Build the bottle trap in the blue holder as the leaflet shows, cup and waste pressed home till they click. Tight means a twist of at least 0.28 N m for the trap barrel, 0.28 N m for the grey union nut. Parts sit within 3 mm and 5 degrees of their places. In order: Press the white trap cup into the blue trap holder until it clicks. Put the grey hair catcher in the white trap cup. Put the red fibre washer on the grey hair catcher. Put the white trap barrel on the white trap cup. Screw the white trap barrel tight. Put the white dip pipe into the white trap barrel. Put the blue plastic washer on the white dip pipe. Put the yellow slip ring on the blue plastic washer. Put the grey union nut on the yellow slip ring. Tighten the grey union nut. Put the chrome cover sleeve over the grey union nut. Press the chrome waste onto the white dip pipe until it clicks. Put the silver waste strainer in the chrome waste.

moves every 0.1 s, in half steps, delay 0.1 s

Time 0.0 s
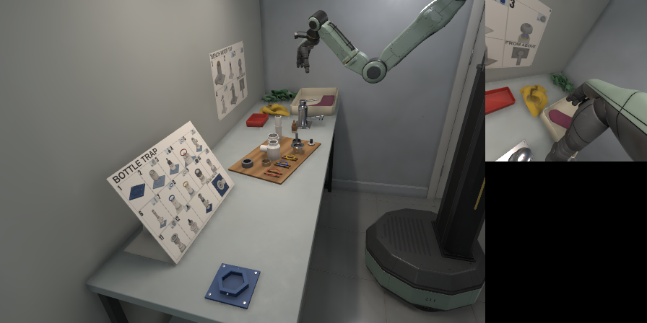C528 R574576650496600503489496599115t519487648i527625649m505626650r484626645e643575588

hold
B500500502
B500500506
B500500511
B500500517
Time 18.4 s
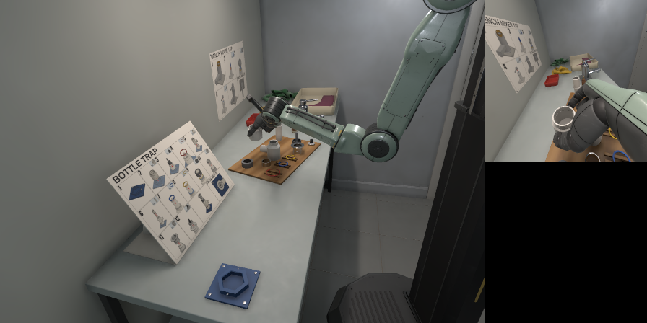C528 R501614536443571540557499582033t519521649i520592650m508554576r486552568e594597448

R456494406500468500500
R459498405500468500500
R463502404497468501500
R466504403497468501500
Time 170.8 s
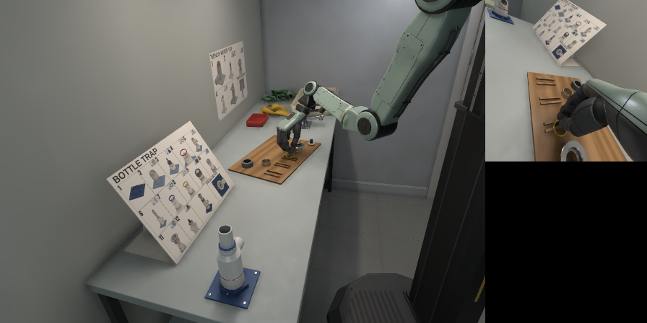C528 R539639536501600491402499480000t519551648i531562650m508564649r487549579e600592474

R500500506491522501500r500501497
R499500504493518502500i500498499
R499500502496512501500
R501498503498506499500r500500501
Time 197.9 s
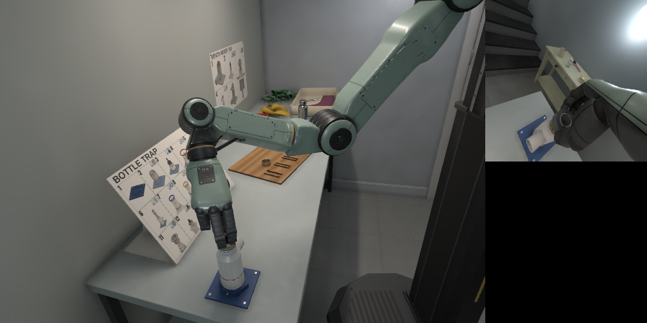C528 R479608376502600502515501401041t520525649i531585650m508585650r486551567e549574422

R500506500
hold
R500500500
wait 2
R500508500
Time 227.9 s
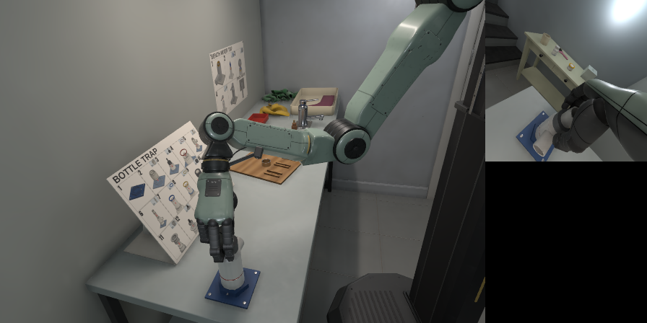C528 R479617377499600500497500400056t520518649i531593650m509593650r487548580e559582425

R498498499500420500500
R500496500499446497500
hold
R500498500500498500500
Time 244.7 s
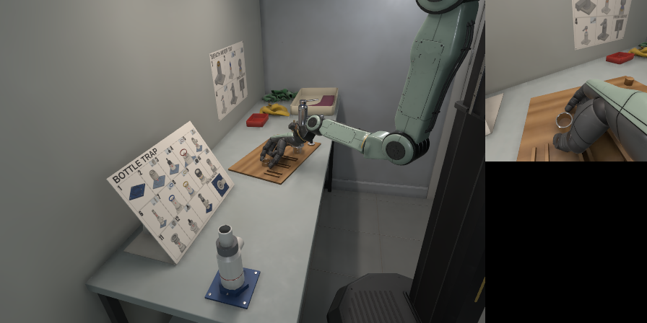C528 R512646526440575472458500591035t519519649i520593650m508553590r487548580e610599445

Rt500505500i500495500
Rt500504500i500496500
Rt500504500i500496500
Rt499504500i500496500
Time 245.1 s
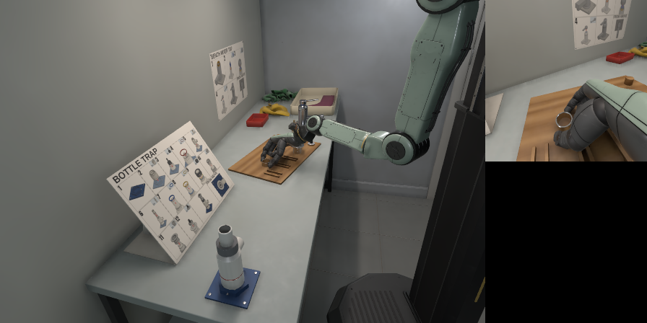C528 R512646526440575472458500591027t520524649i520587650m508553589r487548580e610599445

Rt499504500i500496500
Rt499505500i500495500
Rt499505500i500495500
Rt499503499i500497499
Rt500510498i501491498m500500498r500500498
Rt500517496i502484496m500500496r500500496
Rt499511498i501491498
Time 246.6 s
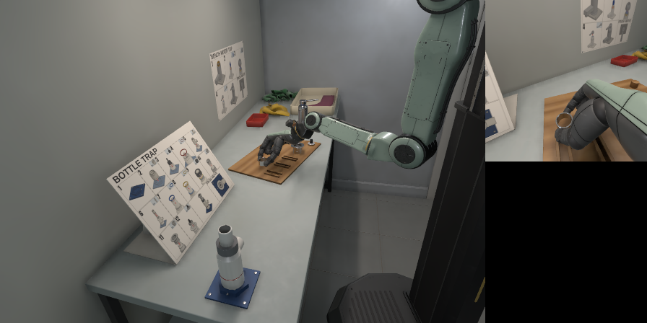C528 R507638514441575471457500590019t520529648i520582650m508553578r487550570e613600440

R468464404499494502500t501515497i502485497r500501498
R468464402499492502500t501517496i502483496m500501499r500502499
R468464404500492500500t502518496i503482495
R470466402498492499500
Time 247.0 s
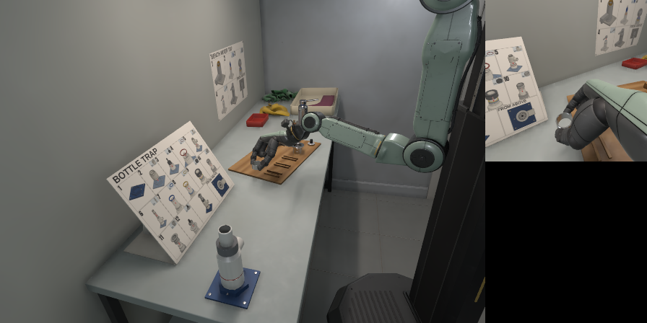C528 R500630492442575469453499588019t520529648i520581650m508554576r487552567e619600434

R470466402497490501500
R473466401497490501500
R473466401497492501500
R473468401499492502500
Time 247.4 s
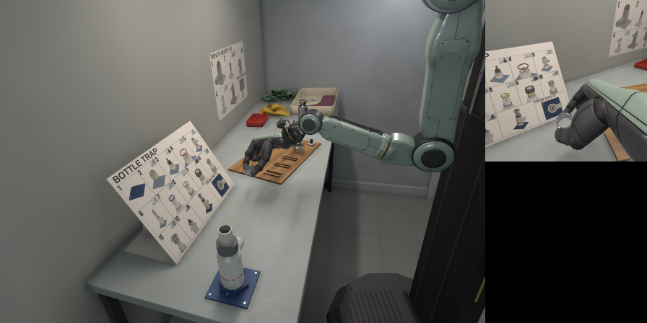C528 R494622470444575466448500585019t520529648i520581650m508554576r487552567e623600433

R475468400500490500500
R475466400498490499500
R477468400498490499500
R480470399498490499500
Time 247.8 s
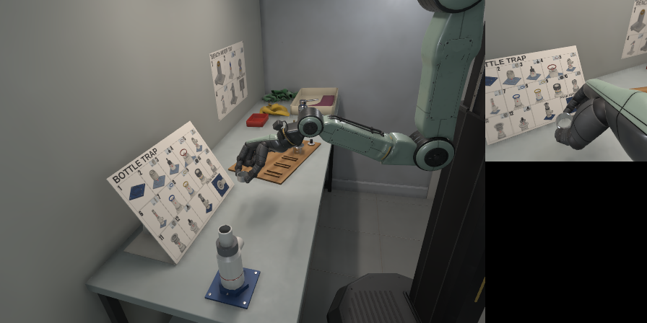C528 R489615448446575463443500582019t520529648i520581650m508554576r487552567e622600436

R480470397497490501500
R480468399499490502500
R484470398500490500500
R484470398498492499500
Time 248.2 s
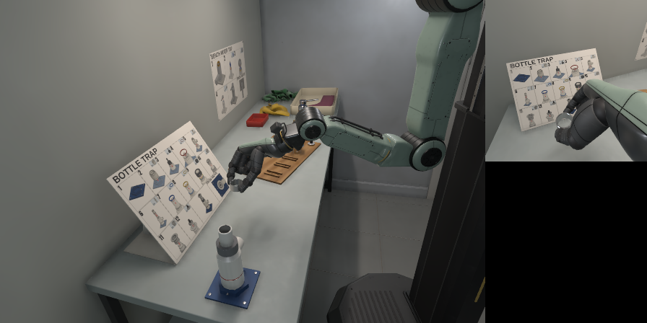C528 R485608425447575460438499578019t520529648i520581650m508554576r487552567e617600437

R485472396498492499500
R486472397498492499500
R488472398498492499500
R488474398500492500500
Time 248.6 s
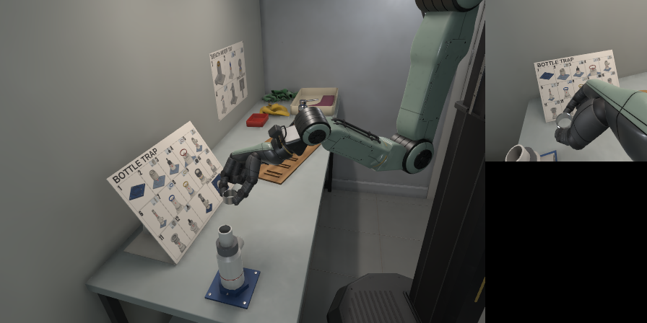C528 R482602402450575457434500575019t520529648i520581650m508554576r487552567e607599434

R490480405500492500500
R493486416
R497496438498496499500
R498506460
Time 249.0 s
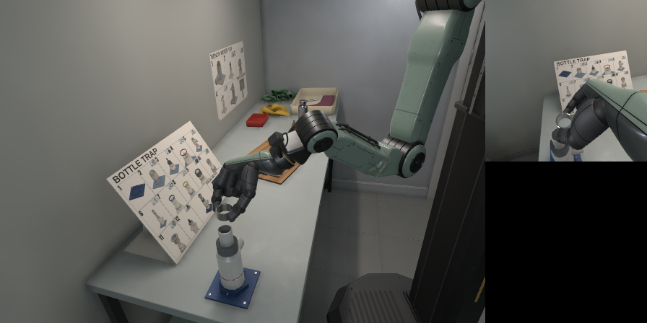C528 R480598381451575455431499573019t520529648i520581650m508554576r487552567e598598427

R498510480t502516496i502486496
R500510494t502510498i501492498
R502506501t501508499i500494499
R501504503
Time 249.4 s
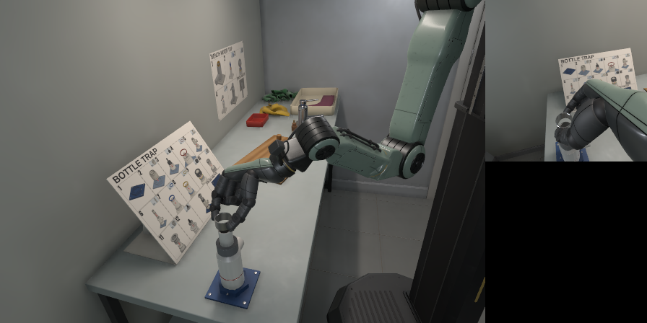C528 R480600377452575454431500572020t521529648i520582650m508554576r487552567e596597425

hold
Ri501492498
hold
hold
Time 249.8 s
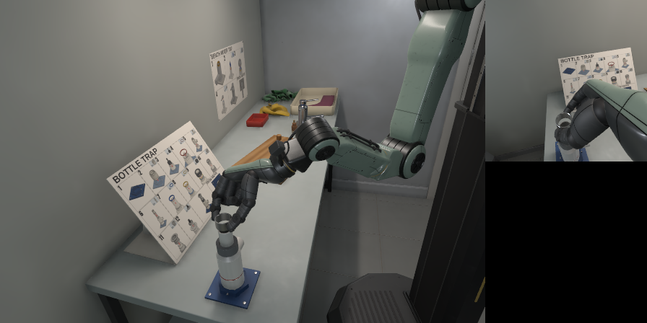C528 R480600378452575454431500572020t521529649i520582650m508554576r487552567e597598425

R501504498
R501510496499500502500
R501512498
R500512500
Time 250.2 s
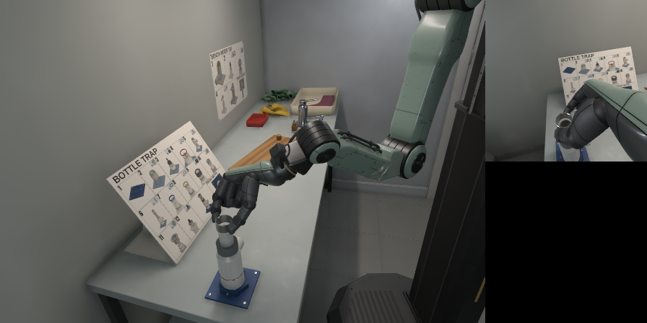C528 R480602377452574454431500572020t521529649i520582650m508554576r487552567e597598425

R500510500
R500508500
R500504500
R500502500
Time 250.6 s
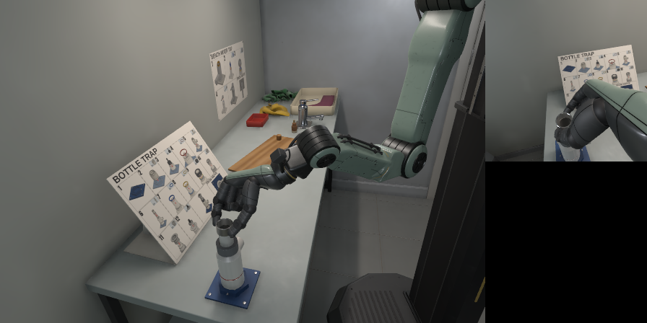C528 R480604377451574454431500572020t521529649i520582650m508554576r487552567e598598426

hold
hold
R500508500
R500516500
R500524500
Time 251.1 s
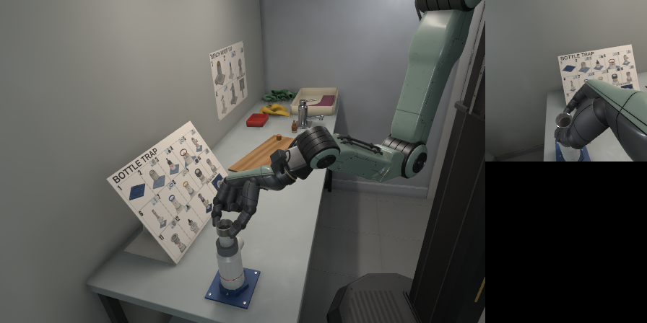C528 R480605377451574454431500572020t521529649i520582650m508554576r487552567e599598426

R500530500
R500526500
R502520501
R500510500
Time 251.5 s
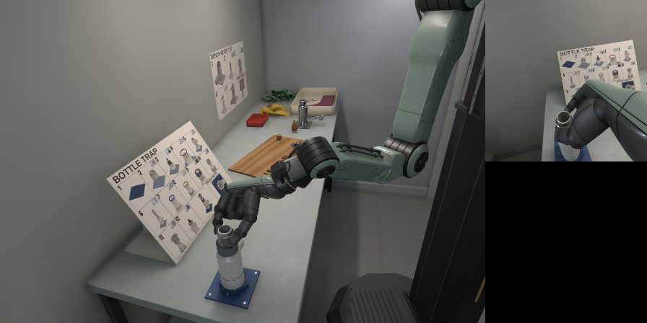C528 R480610377451574454431500572020t521529649i520582650m508554576r487552567e600598427

hold
hold
Rt500506499i501494499
R503500499t500502500i500498500
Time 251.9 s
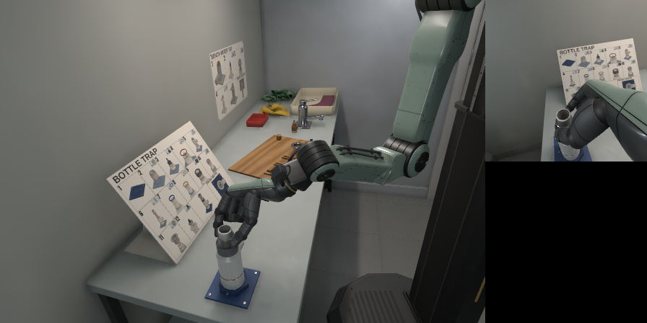C528 R480612377451574454431500572020t521529649i520582650m508554576r487552567e601598427

Rt500499500i500501500
R500498500
R503492503t500499500
R506480506t500499500i500501500
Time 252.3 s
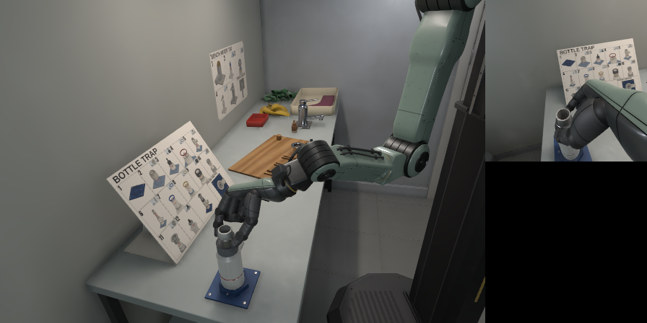C528 R480612377451574454431500572022t521528649i520584650m508554576r487552567e601598427

R513464511t500497500i500503500
R516452516t500493500i500507500m500499504r500498503
R516456516m500500507r500497507
R511466512t499496500m500500507r500497508
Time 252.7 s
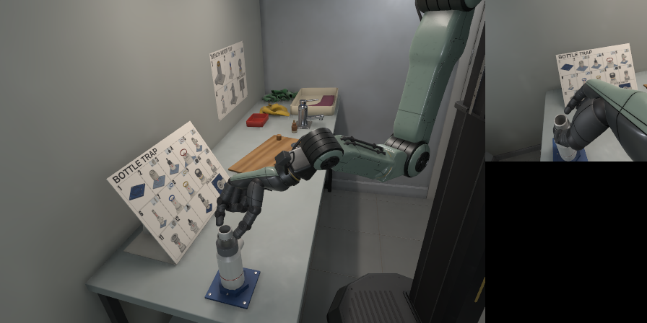C528 R482604379451574454431500572027t521524649i520588650m508554577r487552568e601599428

R506478506m500500507r500499507
R503488503m500499506r500500505
Rm500499505r500500503
hold
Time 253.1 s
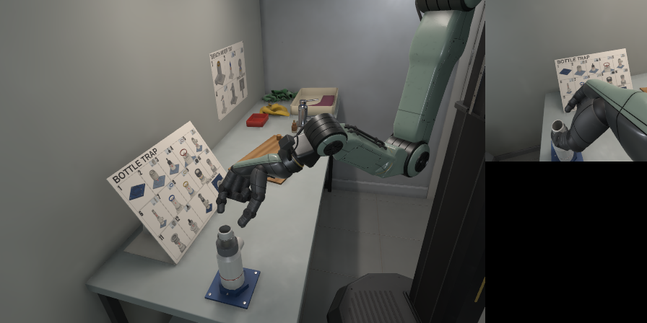C528 R484599381451574454431500572032t520521649i520591650m508553587r487549578e601599428

hold
R500502521t500497500i500503500r500500501
R501506544500502500500t500494500i500507500
R502510566498508499500t500494500
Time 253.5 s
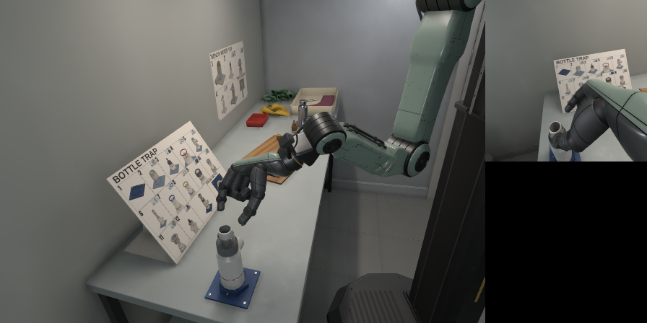C528 R484599384451574454431500572035t520519649i520593650m508552589r487549580e602599429

R503512583500516500500
R508516595500520500500
R510518600500524500500
R514518601500526500500
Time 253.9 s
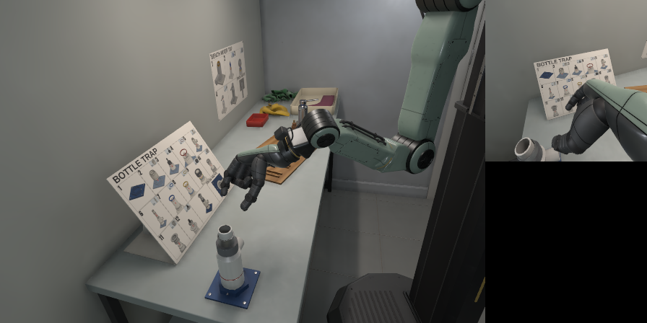C528 R485602403446574459440501580042t520514649i520598650m508552589r487549580e608600433

R516518602502528501500
R519518600503530499500
R523518600503530499500
R525518600502530501500
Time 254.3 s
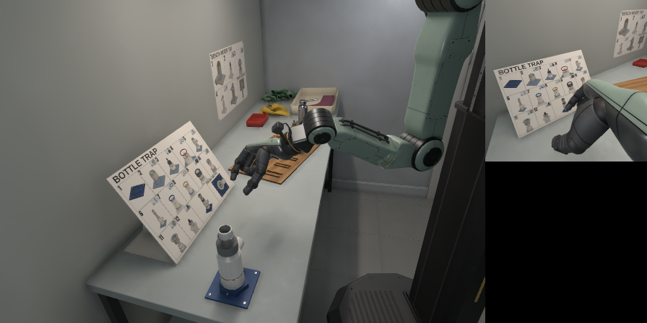C528 R489606426439574471458501591042t520514649i520598650m508552589r487549580e615600437

R527518599500532500500
R532518598501532498500
R534518597503534499500
R537520596503534499500
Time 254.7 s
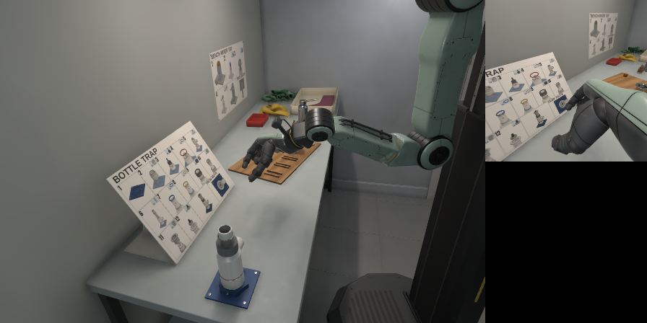C528 R495610449435574486480501598042t520514649i520598650m508552589r487549580e622600438

R537520594502534501500
R540518592502534501500
R544520592501534498500
R547520590501534498500
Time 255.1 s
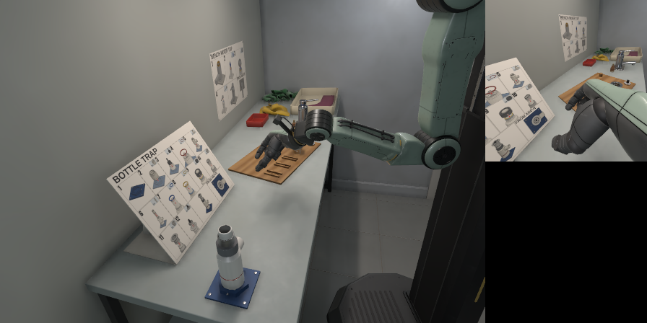C528 R504615471433575502504501600042t520514649i520598650m508552589r487549580e626599437

R549520589503534499500
R552520588503534499500
R553520586501534498500
R555520585501534498500
